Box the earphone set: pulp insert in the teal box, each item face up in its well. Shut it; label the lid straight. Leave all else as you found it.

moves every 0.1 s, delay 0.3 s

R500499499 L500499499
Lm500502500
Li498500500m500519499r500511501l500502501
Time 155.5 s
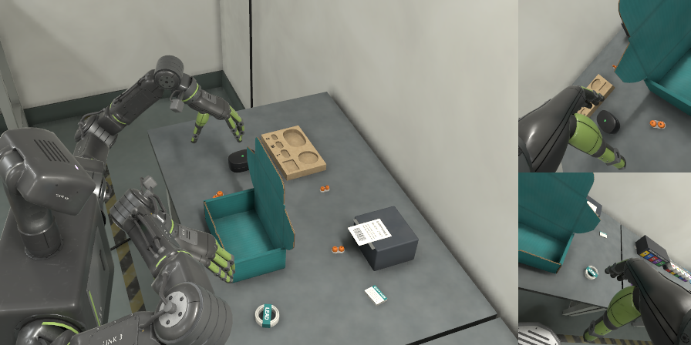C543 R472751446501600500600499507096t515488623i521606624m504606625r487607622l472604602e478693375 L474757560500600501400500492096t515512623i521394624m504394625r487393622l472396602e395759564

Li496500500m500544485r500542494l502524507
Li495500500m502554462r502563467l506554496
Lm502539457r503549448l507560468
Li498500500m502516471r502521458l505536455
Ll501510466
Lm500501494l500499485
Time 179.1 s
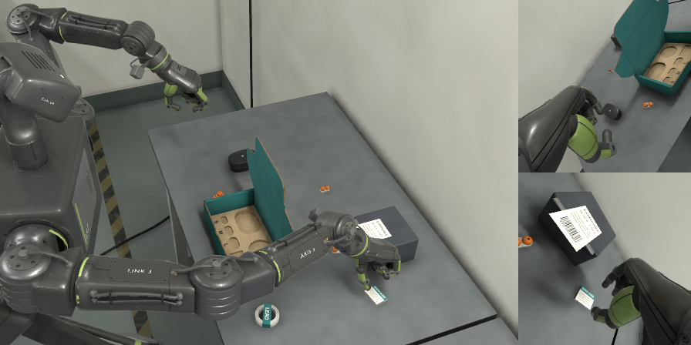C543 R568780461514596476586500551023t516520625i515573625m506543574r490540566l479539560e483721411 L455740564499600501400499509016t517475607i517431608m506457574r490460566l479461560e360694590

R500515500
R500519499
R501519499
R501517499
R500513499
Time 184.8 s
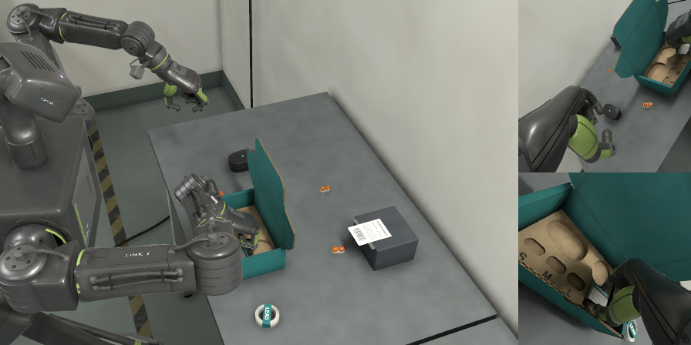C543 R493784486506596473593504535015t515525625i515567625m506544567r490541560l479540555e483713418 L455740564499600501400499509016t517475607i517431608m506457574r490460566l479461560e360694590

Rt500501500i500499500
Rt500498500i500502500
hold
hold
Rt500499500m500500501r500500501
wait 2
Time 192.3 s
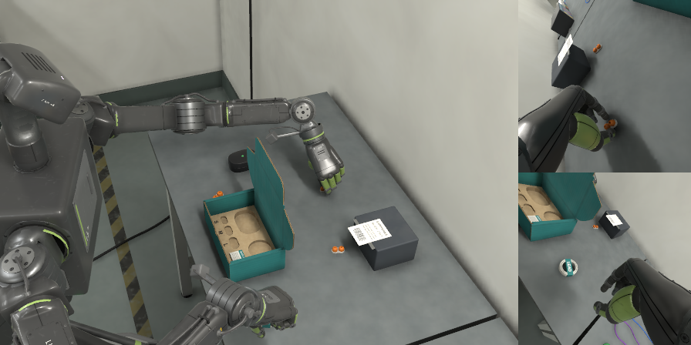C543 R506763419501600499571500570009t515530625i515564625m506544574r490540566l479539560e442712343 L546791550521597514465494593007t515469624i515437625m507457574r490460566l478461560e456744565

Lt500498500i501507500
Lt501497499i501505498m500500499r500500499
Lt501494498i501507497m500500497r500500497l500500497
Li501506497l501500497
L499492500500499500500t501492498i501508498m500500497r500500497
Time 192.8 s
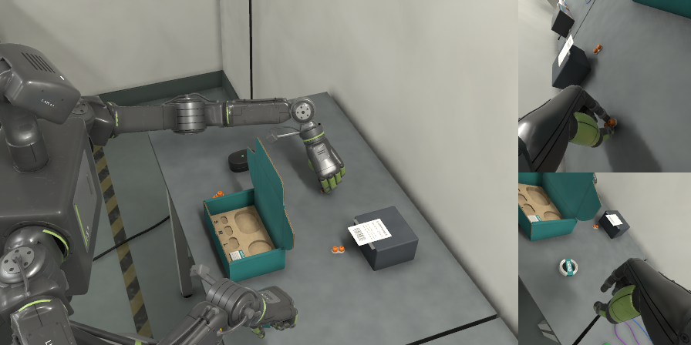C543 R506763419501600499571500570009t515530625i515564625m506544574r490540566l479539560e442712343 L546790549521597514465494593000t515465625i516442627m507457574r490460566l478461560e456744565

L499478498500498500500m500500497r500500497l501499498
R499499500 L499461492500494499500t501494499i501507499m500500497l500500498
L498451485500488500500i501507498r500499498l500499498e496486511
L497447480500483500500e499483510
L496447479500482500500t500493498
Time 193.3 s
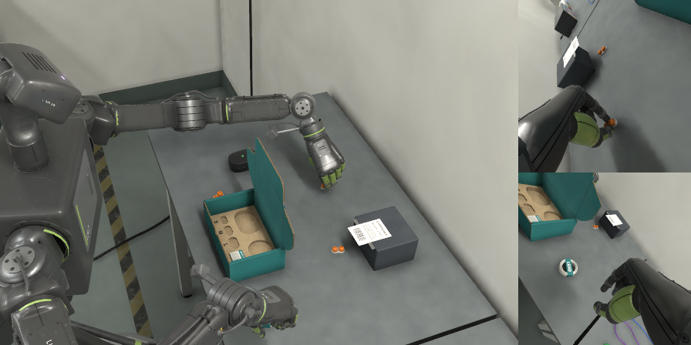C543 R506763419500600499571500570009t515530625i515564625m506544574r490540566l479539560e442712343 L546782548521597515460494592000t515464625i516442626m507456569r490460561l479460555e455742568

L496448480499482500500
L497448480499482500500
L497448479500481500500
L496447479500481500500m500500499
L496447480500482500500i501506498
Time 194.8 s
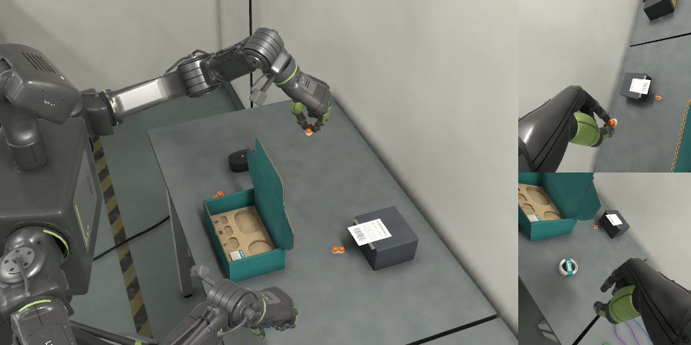C543 R506763419500600500571500570009t515530625i515564625m506544574r490540566l479539560e442711343 L527713515504596526404496528000t515464625i516442626m507456568r490459560l479459554e466709558

L448510481499498501500e487476511
L454520487499494501500m500500499r500499499e487476509
L463534497500490501500i501508498l500500499e487482510
L473545506499487501500e488490512
L482550512499485502500e494502509
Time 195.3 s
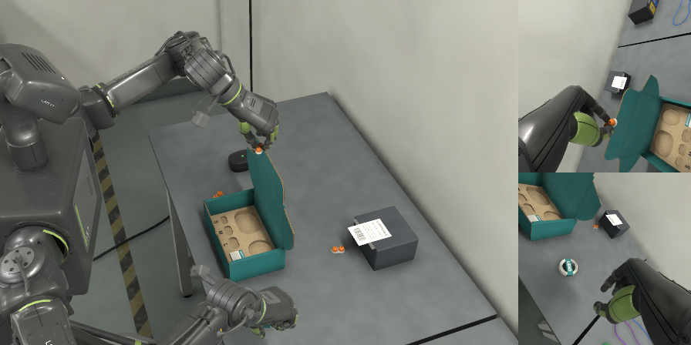C543 R506763419501600500571500570009t515530625i515564625m506544574r490540566l479539560e442712343 L497719503503596527403497522000t515464625i516442626m507456567r490459560l479459554e458696567

L487552515499484501500
L488552515500485501500t501493498i501507498
L488551514500485500500t501494498i501506498e503515502
L487551514500484500500m500500501l500500501e503512501
L487551515500484500500r500501501e504520501
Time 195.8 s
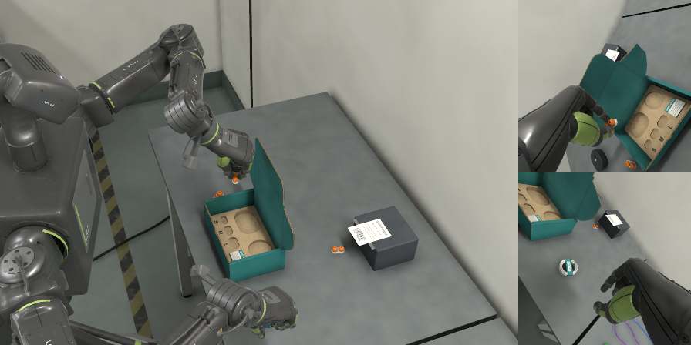C543 R506763419501600499571500570009t515530625i515564625m506544574r490540566l479539560e442712343 L487747509495596526400496495000t515464625i516442626m507456567r490458559l479459554e455700571

L487551515500484500500t501493498
L490547512500487500500
L494539507500492500500
L497526504
L498511502
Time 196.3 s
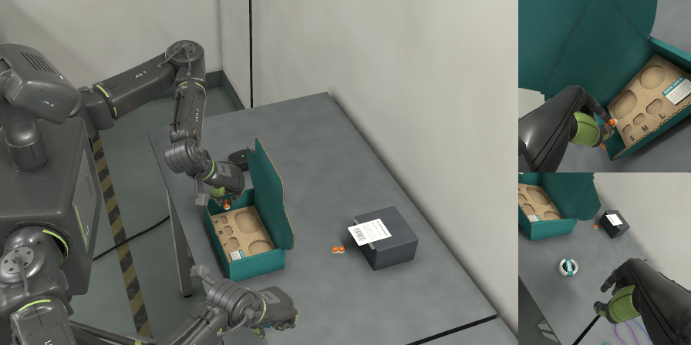C543 R506763419501600500571500570009t515530625i515564625m506544574r490540566l479539560e442712343 L481772516488597523405496469000t515464625i516442626m507456568r490459560l478459554e457708572

hold
hold
hold
hold
hold
L500499501
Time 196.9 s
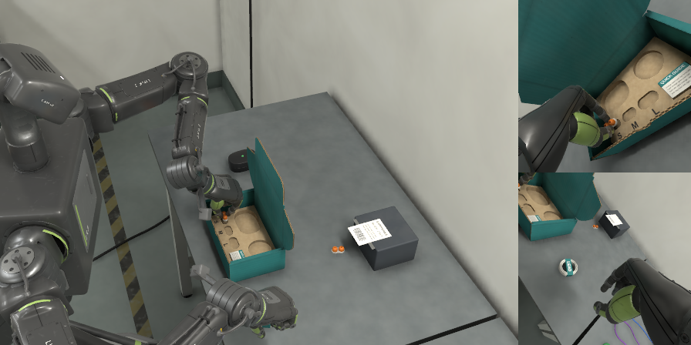C543 R506763419501600499571500570009t515530625i515564625m506544574r490540566l479539560e442712343 L480782517487597523407496465000t515464625i516442626m507456568r490459560l478459554e458716571

hold
L499499501
hold
L499499501
L499500501500499500500
L499502501499498501500
L498505502499498502500
L498506502499498502500
L499505501
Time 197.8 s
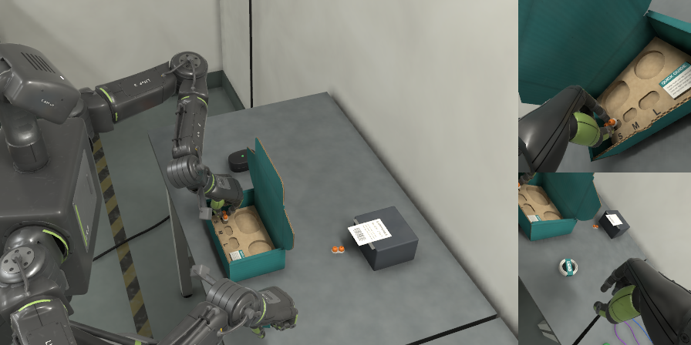C543 R506763419501600499571500570009t515530625i515564625m506544574r490540566l479539560e442712343 L480782517487597523407496464000t515464625i516442626m507456568r490459560l478459554e458716571

hold
hold
L499499501
hold
hold
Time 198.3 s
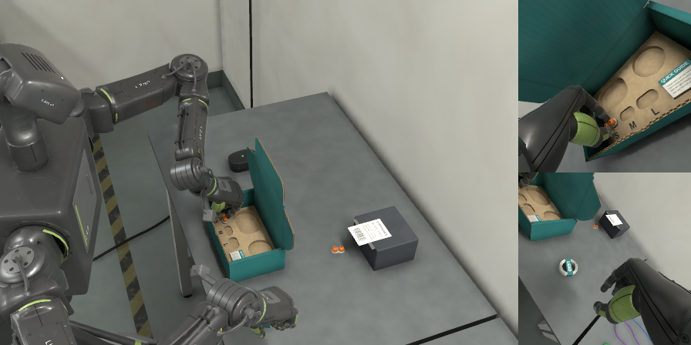C543 R506763419501600499571500570009t515530625i515564625m506544574r490540566l479539560e442712343 L480785518484596521408493462000t515464625i516442626m507456568r490459560l478459554e457718572

hold
Lt500497499i500503499
L499498500t500499500i500501500
L499497500t500502500i500498500
Lt500504500i499496500
Lt500504500
Lt500502500i499497500m500500501r500500501l500500501
Li500499499m500500502r500500502l500501502
Li500500499r500500503l501502503
L499497501t501503499i500496499m500500502l501501503
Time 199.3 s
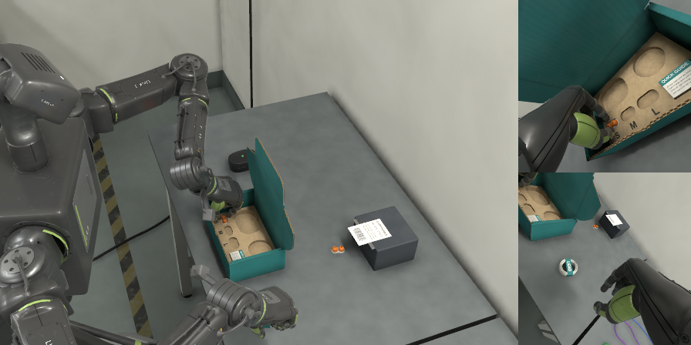C543 R506763419501600499571500570009t515530625i515564625m506544574r490540566l479539560e442712343 L480784518484596521408493462005t515468625i515439626m507456568r490459560l478459554e457718572

L500490501t500515500i499484500m500500502r500500502
Re500499500 L502481501t500524500i500476500m499500502r500500502l500500502e499486502
L506473500500503501500m499500502
L509469498501507500500m500500503r500501501
L509477494502512500500r500501501
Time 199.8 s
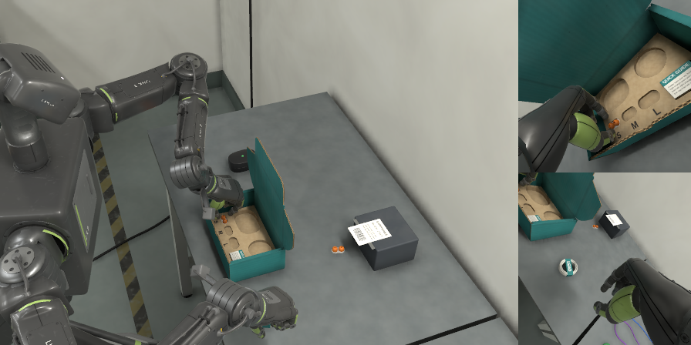C543 R506763419501600499571500570009t515530625i515564625m506544574r490540566l479539560e442712343 L480782518484596521408493462014t515473625i515432625m507456571r490459564l479461558e457717572

L507488489502516500500
L505495486502518500500
L504496485502518499500
L504496484502518498500
L505497482502518498500e505494493
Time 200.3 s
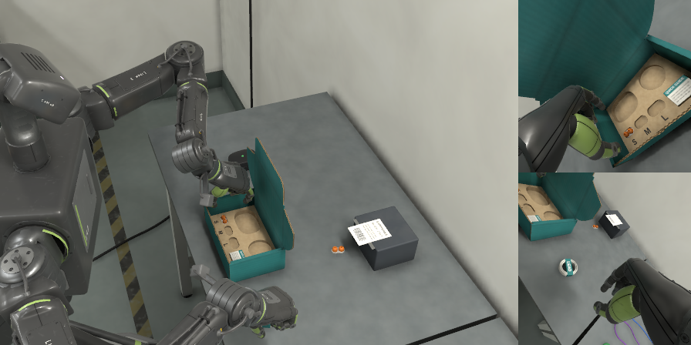C543 R506763419501600499571500570009t515530625i515564625m506544574r490540566l479539560e442711343 L485770514488596527402493481043t515493625i515414625m506456574r490460566l479461560e457709571

L504498481502518498500e505493493
L504498480502518498500
L504499480501518498500
L505499479501518498500
L504500480501518498500
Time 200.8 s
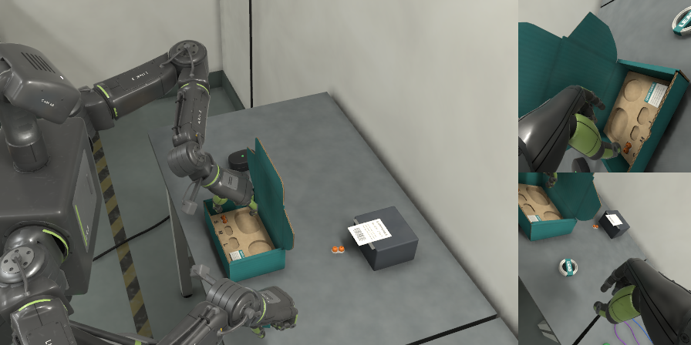C543 R506763419501600499571500570009t515530625i515564625m506544574r490540566l479539560e442711343 L488769506500595533401496512043t515493625i515414625m506456574r490460566l479461560e459706568

L504499480501519497500
L504499480501519497500
L504499479501518498500e504497493
L504499479501518498500e504498492
L505499480501518497500e503498495
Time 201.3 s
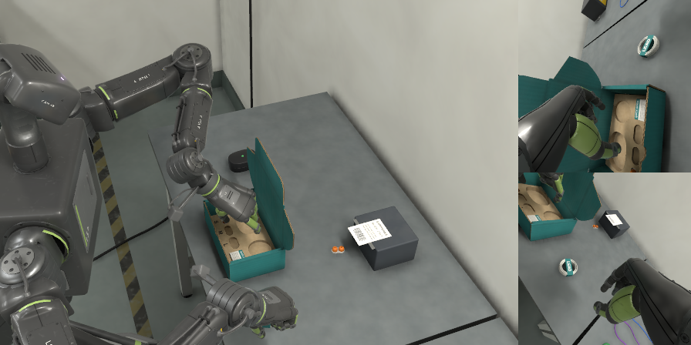C543 R506763419501600500571500570009t515530625i515564625m506544574r490540566l479539560e442711343 L492769494515593533411498545043t515493625i515414625m506456574r490460566l479461560e462706564

L504500481501518497500
L504499480501518497500
L504499480501518498500
L505499480501518498500
L505499481501518497500
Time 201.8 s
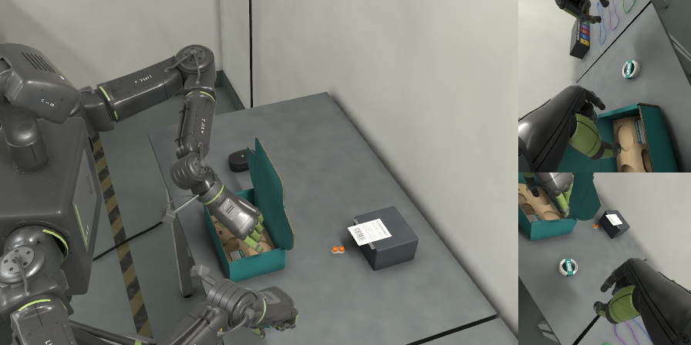C543 R506763419500600500571500570009t515530625i515564625m506544574r490540566l479539560e442711343 L495769482530591529432500573043t515493625i515414625m506456574r490460566l479461560e464705561

L505499481501518497500
L505499481501518498500
L505500481501518498500e503493491
L505504481500518497500e504497489
L504507481500518497500
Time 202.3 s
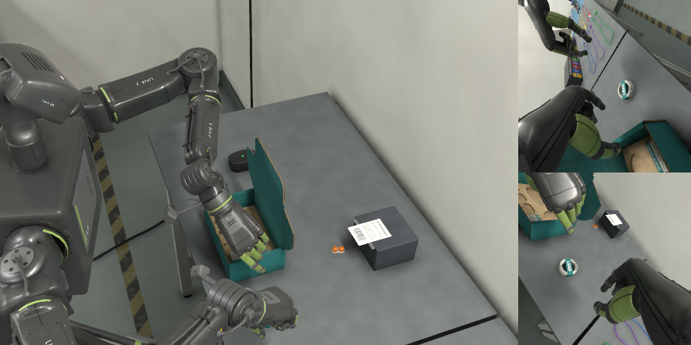C543 R506763419501600500571500570009t515530625i515564625m506544574r490540566l479539560e442711343 L499769470542589519461499592043t515493625i515414625m506456574r490460566l479461560e466705557

L505511482500518498500
L505515482499519498500
L505518482499519498500
L505520483499517497500
L504521486499514497500
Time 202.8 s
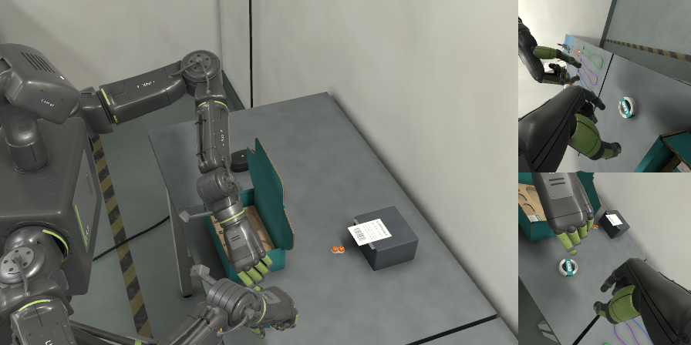C543 R506763419501600500571500570009t515530625i515564625m506544574r490540566l479539560e442711343 L503773459550587505494498600043t515493625i515414625m506456574r490460566l479461560e468703551

L503522490499511499500
L501513495499506499500
hold
hold
hold
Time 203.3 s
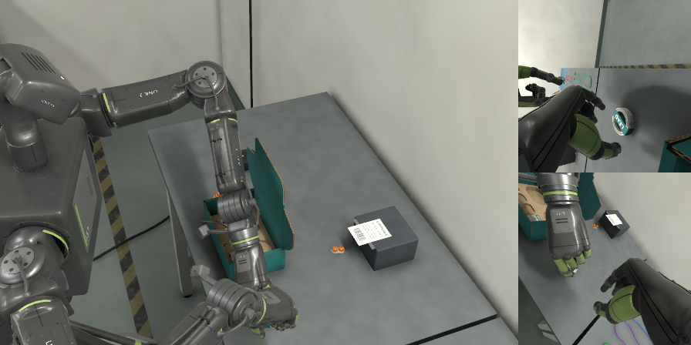C543 R506763419501600499571500570009t515530625i515564625m506544574r490540566l479539560e442711343 L506785449551585489524499597043t515493625i515414625m506456574r490460566l479461560e472704540

L499499501
hold
L499502501
L499508501
L498511501
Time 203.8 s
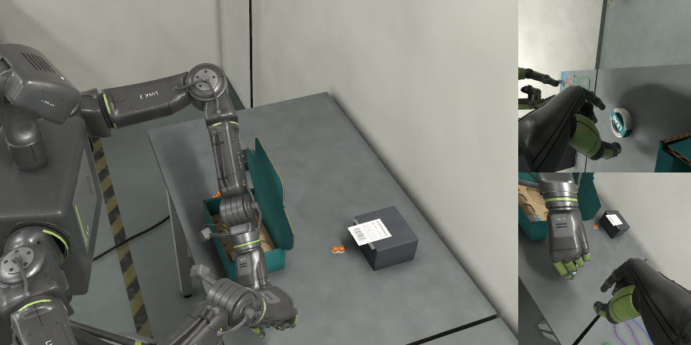C543 R506763419501600499571500570009t515530625i515564625m506544574r490540566l479539560e442711343 L506786449552585487525499597043t515493625i515414625m506456574r490460566l479461560e472705540

L498510501
L499506501
hold
hold
hold
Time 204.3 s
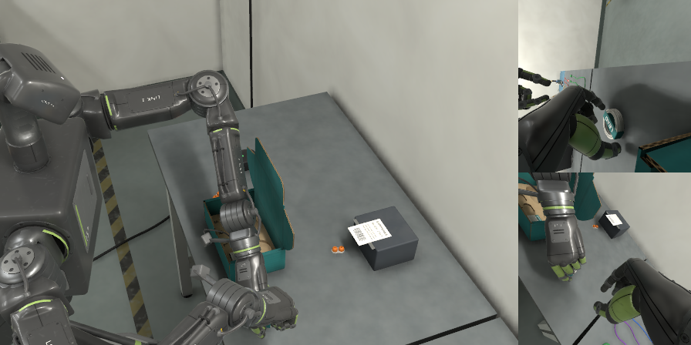C543 R506763419501600500571500570009t515530625i515564625m506544574r490540566l479539560e442711343 L506790449552585488525499597043t515493625i515414625m506456574r490460566l479461560e472709540

hold
hold
L498499501
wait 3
Lt500496500i500506500
hold
Lt500496500i500506500
Lt500497500i500505500
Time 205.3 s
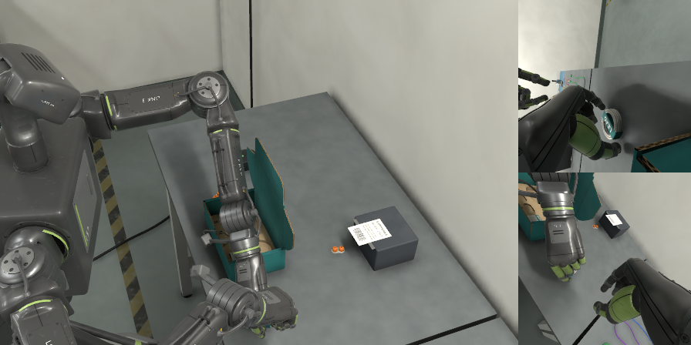C543 R506763419501600500571500570009t515530625i515564625m506544574r490540566l479539560e442711343 L506791449552585487525499597043t515493625i515414625m506456574r490460566l479461560e472710540

Lt500497500i500505500
Lt500497500i500505500
Lt500499500i500502500
Lt500494499i500505499m500500498r500499498l500500498
L499493501t501493499i501506499m500500497r500500497l501500497e500498500
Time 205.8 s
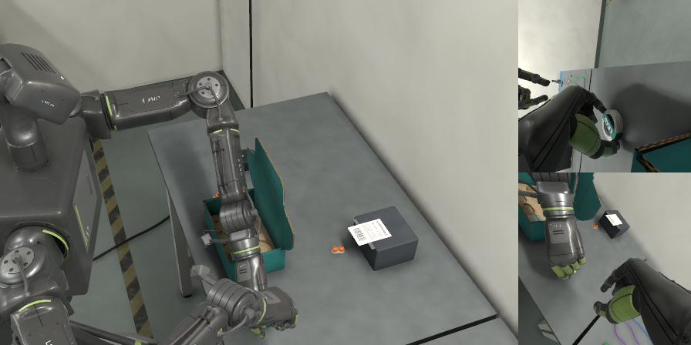C543 R506763419501600500571500570009t515530625i515564625m506544574r490540566l479539560e442711343 L506791449552585487525499597034t515488625i515423625m506456574r490460566l479461560e472710540

L500483501t501492499i501507499m500500497e499493502
L500481501i500508500m500500497r500500497l501499497e498490504
L499489501m500500497r500500497
L499496500t500493500m500500497l500500498
Li501508499m500500497r499500497l500500498
hold
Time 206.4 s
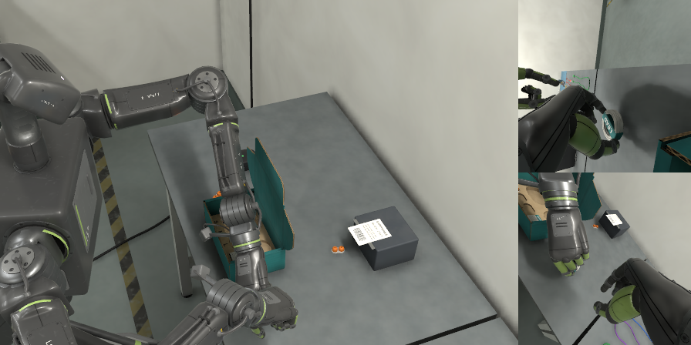C543 R506763419500600500571500570009t515530625i515564625m506544574r490540566l479539560e442711343 L506785449552585487525499597032t515487624i515423626m506456570r491460562l479460556e472708542

Lm500500497r500499498
Lt500492499i501507499l500499499
Le500511504
Lm500499499r499499499l500499499e499523510
Le498529512
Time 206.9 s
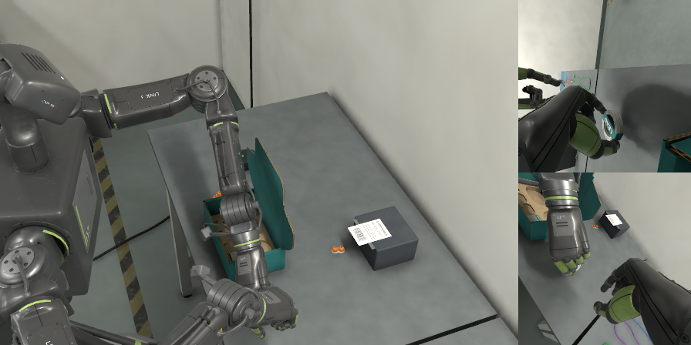C543 R506763419501600500571500570009t515530625i515564625m506544574r490540566l479539560e442711343 L506785449552585487525499597033t515488625i515424626m507456566r490460559l479460553e472707542

Le497529510
Le496531508
Le496525506
hold
L499499501
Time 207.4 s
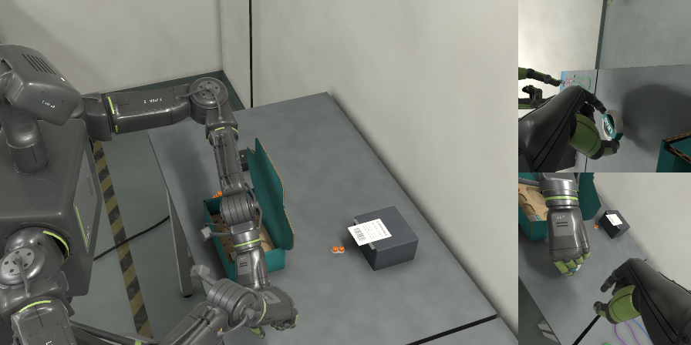C543 R506763419501600500571500570009t515530625i515564625m506544574r490540566l479539560e442712343 L506785449552585487525499597033t515487624i515424626m507455564r490459558l478459552e471719546

hold
hold
hold
L498491509500499500500
L498482519
L497474529500498500500
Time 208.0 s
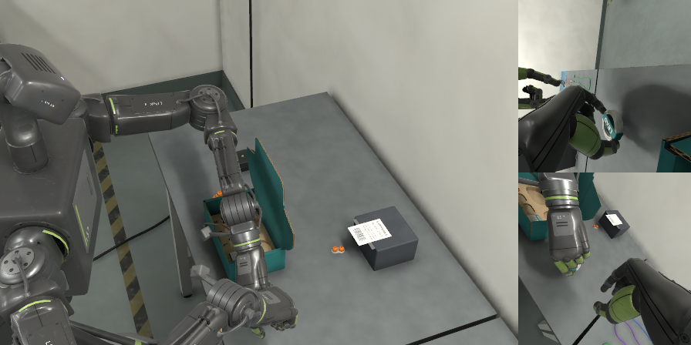C543 R506763419501600500571500570009t515530625i515564625m506544574r490540566l479539560e442711343 L506785449552585487525499597033t515487624i515424626m507455564r490459558l478459552e470725548

L496470535500498500500
L496467537500498500500
L495467537500497500500
L491471538501497500500
L487479540501497500500
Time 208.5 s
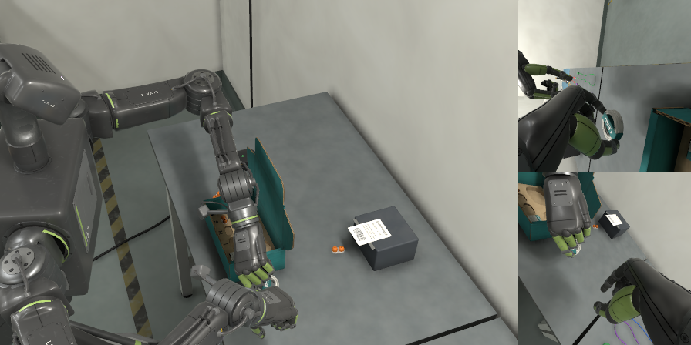C543 R506763419501600500571500570009t515530625i515564625m506544574r490540566l479539560e442711343 L505775460552585489523499597033t515487624i515424626m507455564r490459558l478459552e466719559

L488495541500497500500e472495532
L493513540500497500500
L500528533
L506536526
L506535516
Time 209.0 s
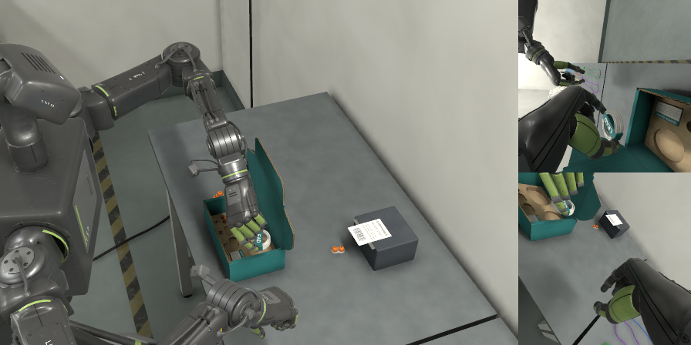C543 R506763419501600500571500570009t515530625i515564625m506544574r490540566l479539560e442712343 L500763482553584492517498598033t515487624i515424626m507455564r490459558l478459552e452712577

L502528507
L500515502
hold
hold
hold
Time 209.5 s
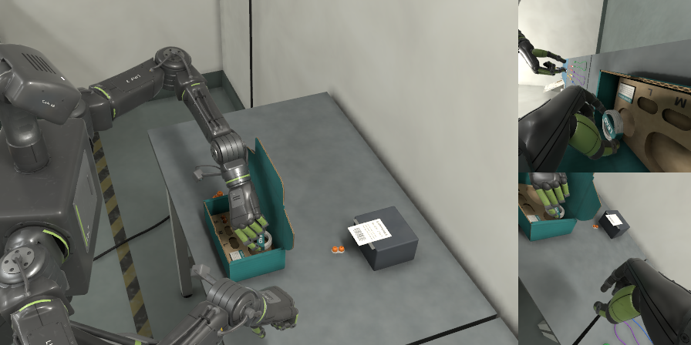C543 R506763419500600499571500570009t515530625i515564625m506544574r490540566l479539560e442712343 L502780493553585493516499599033t515487624i515424626m507455564r490459558l478459552e446720583

L499499501
hold
L499502500
L498505499499500500500
L498507499
L499506500
L499504500
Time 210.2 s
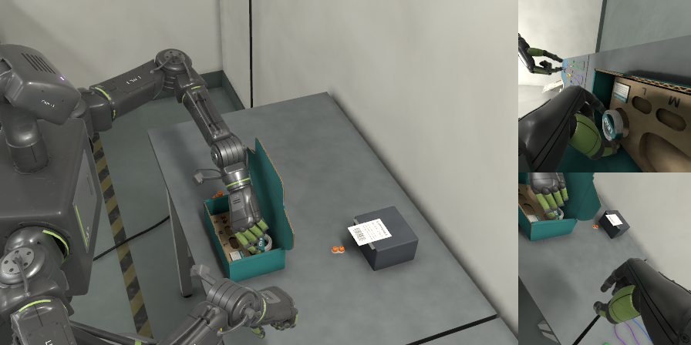C543 R506763419501600499571500570009t515530625i515564625m506544574r490540566l479539560e442712343 L501782493553585492516499599033t515487624i515424626m507455564r490459558l478459552e446721583

hold
hold
hold
hold
Lt499494500i500506499r500499500
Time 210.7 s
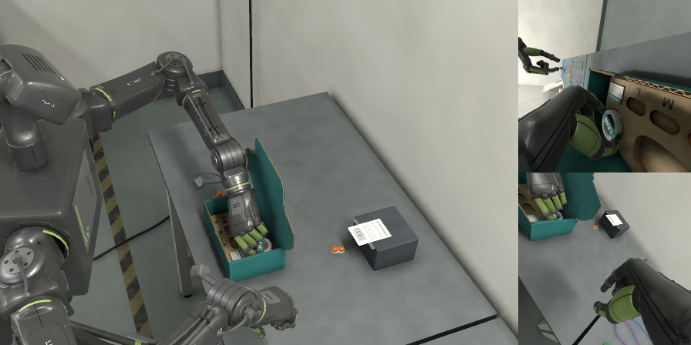C543 R506763419501600499571500570009t515530625i515564625m506544574r490540566l479539560e442712343 L501785493553585492516499599033t515487624i515424626m507455564r490459558l478459552e446723583

L499498500t500498500i500502500
Lt500501500i500499500r500501500
L499497501t500503500i500497500r500501500
Lt500504500i500496500
hold
Lt501500500i500496500m500501504r500500503l500501502
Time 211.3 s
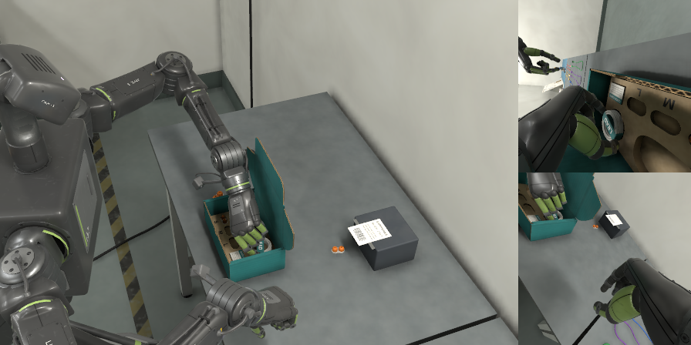C543 R506763419501600499571500570009t515530625i515564625m506544574r490540566l479539560e442712343 L501785493553585492516499599034t515488624i515423626m507455564r490458558l478459552e446723583

Lm500500506r500500504l501503503
Lt500498500m500500506l501501505
Re501506500 Lm500500505r500500502
R499499501e502513500 Lm500501504r500500502l500500503
Re501517500 Lr500500502e500500500
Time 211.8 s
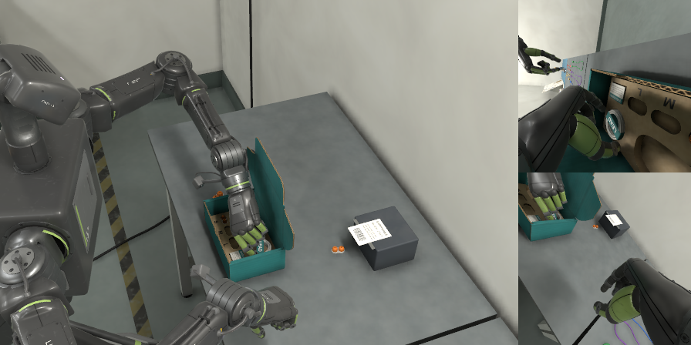C543 R506763419501600499571500570009t515530625i515564625m506544574r490540566l479539560e442712343 L501784493553584492516499599040t515491624i515417626m507456569r490459561l479461555e446723583

Re501518501 L499500500r500500502l500500502e500501500
Re501518501 Lr500500502e501498499
Re501519502 Lr500500502
Re502518503
Re502520504 Lr500501501
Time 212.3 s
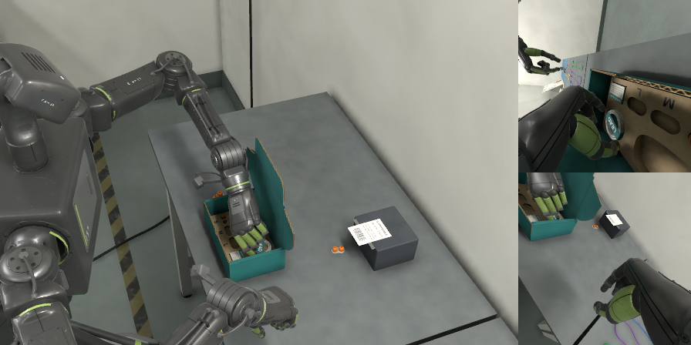C543 R506763419500600499571500570009t515530625i515564625m506544574r490540566l479539560e442718343 L501784493553585492516499599038t515490624i515417626m507457574r490459564l478461559e446723583

Re502522505
R499499501e502520505
Re502522506
Re502525508
R499499500500499500500e502527510
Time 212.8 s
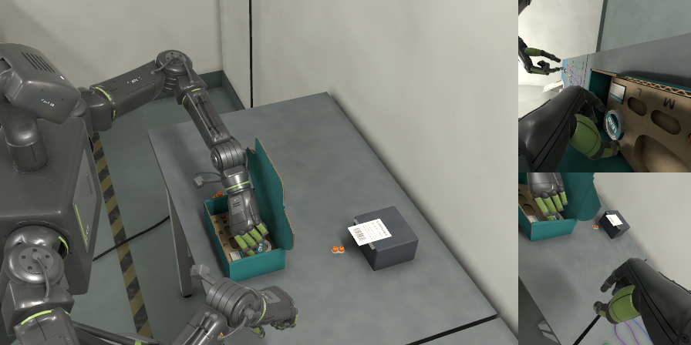C543 R506763419500600499571500570009t515530625i515564625m506544574r490540566l479539560e442729345 L501784493553584492516499599038t515490624i515417626m507457574r490460566l478461559e446722583

Re503527512
R499499501500500500500e504528515
R499498501e505530518
Re505531521
Re506531524
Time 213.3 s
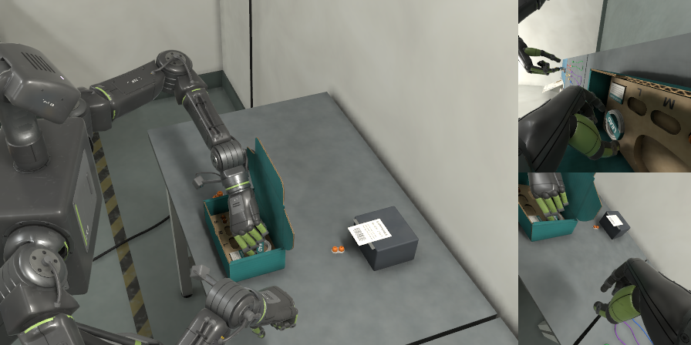C543 R506763419500600499571500571009t515530625i515564625m506544574r490540566l479539560e443742349 L501784493553585492516499599038t515490624i515417626m507457574r490460566l478461559e446722583

Re506530527
Re506525526
hold
hold
hold
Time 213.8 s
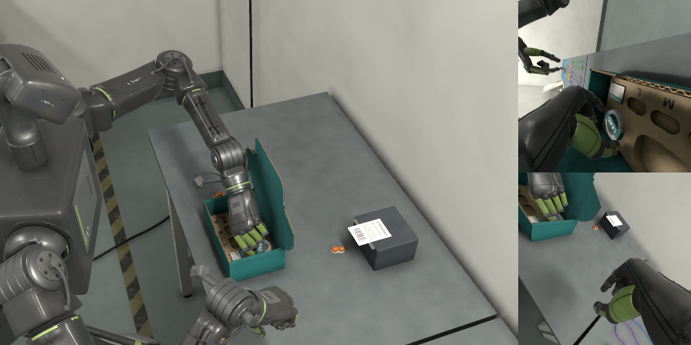C543 R506763419500600500571500571009t515530625i515564625m506544574r490540566l479539560e446759361 L501784493553585492516499599038t515490624i515417626m507457574r490460566l478461559e446722583

R493499489500502500500 L499491501t500490500i500510500
R486499476500505500500e480501485 L498481502t500488500i500512500
R479499466499506499500e470500480 L495472505500498501500t500489500i500512500
R476499460499507500500e463498476 L492470507500496502500t500490500
R474499458500508500500e460497477 L490479504500492505500t500498500i500506500
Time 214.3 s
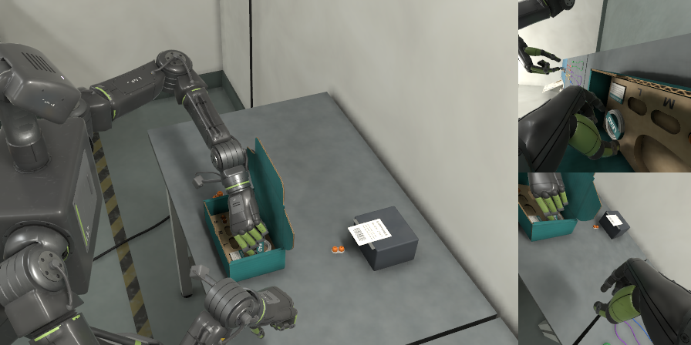C543 R504763416500600499573500569009t515530625i515564625m506544574r490540566l479539560e442763361 L501782494553585492516499599030t515485624i515422626m507457574r490460566l478461559e445720584

R474499458500508500500e460499482 L488491499501487508500t500497500
R475499458499508501500e462502488 L488496497501485509500t500498499i500505499
R476499459499508501500e465505495 L488496497501485509500t501489498i502512497m500500498r500499498l500500498
R479499466500506500500 L488497498500485509500t500497499i500503499m500500501r500499500l501500500
R484499475500505500500 L487497498500486509500t501494499i501506499m500500499r500500498l501500499
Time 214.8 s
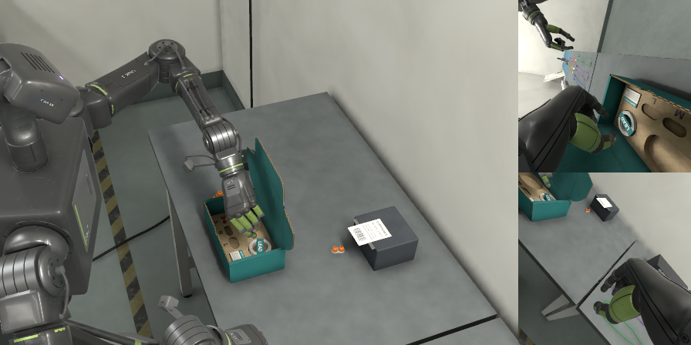C543 R492762396501600499581500559009t515530625i515564625m506544574r490540566l479539560e424762352 L497772495547588499504500600016t515475625i515433626m507457574r490460566l478461559e443716585

R491499487 L487498498499486509500t500504501i499493501m500500501r500500501l500500501
L489497498499485509500i499494501
R499499500499500501500 L489498499498485509500
L488497499498485509500
L488497499497486509500
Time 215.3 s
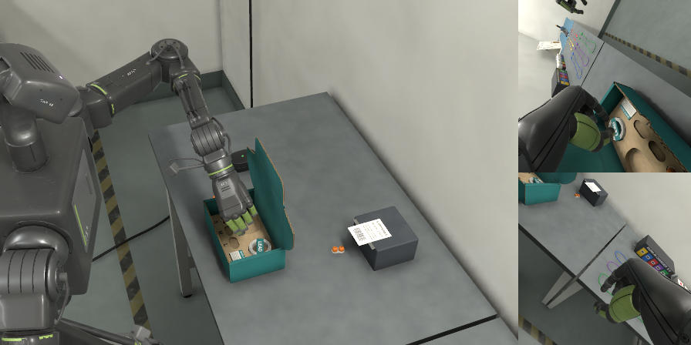C543 R483762380501600499586500550009t515530625i515564625m506544574r490540566l479539560e411765351 L490771494531595510476498597005t516468623i516440624m507457573r490460565l479461559e446714584

L488497499497486508500
L487498500497485508500
L487497499496485508500e500497500
L488497499496486508500
L488497499496487507500
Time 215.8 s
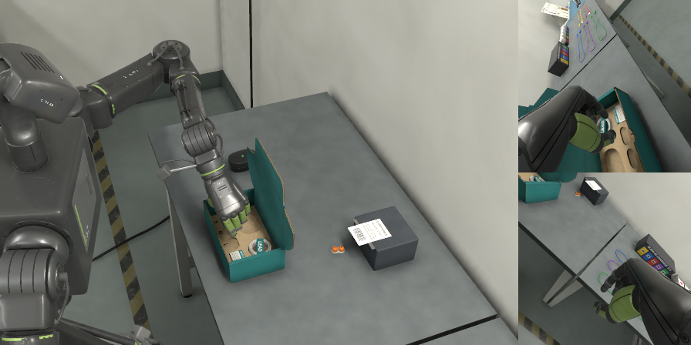C543 R483762380500600498586501550009t515530625i515564625m506544574r490540566l479539560e411765351 L483770494512599511450496587012t515472624i515435625m507457574r490459566l478461559e447714583

L492498500497491505500
hold
hold
hold
hold
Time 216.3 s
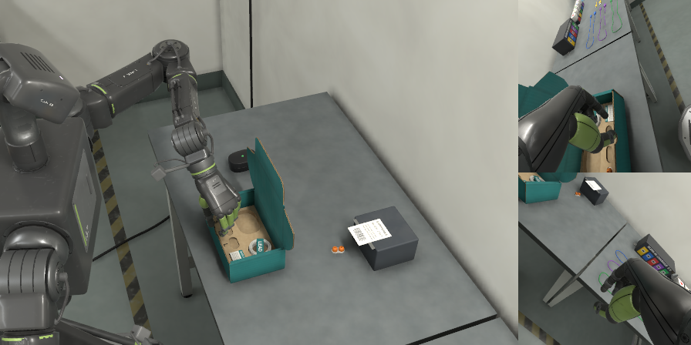C543 R483762380500600498586501550009t515530625i515564625m506544574r490540566l479539560e411765351 L477769493497600505431494572012t515472624i515435625m507457574r490459566l478461559e447714583

B500501501
B496508511
B489520528
B482531545
B477539555
R497497504 L497499504 B476541557
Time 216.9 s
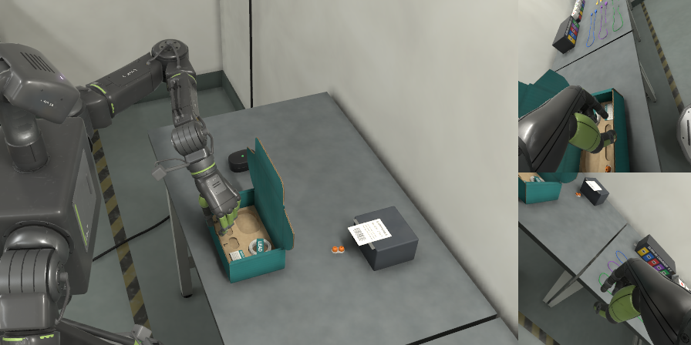C543 R484763381500600499586501551009t515530625i515564625m506544574r490540566l479539560e412765352 L476769494496600505430493571012t515472624i515434625m507457574r490459566l478461559e445714585

B479537552
B484528539
B492514521
hold
hold
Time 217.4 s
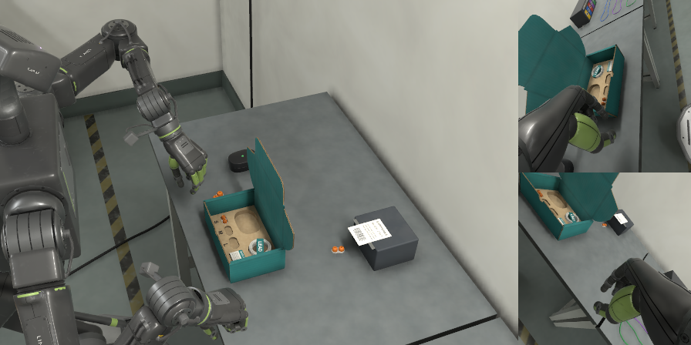C543 R483762421501600498574501567009t515530625i515564625m506544574r490540566l479539560e420765377 L454769530496600504418494557012t515472624i515434625m507457574r490459566l478461559e407714611

hold
hold
hold
hold
hold
